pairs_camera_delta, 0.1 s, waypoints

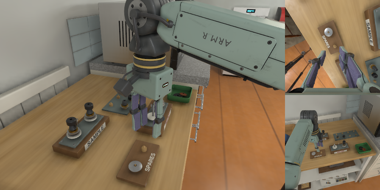R 13 72 436, 0 88 48, -73 -33 60, 40. Camera 369, 1 -88 -48

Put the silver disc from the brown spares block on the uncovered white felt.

position x=-25 y=+48 z=-29 rotation rx=-0.4 ry=-7.2 rz=-3.3
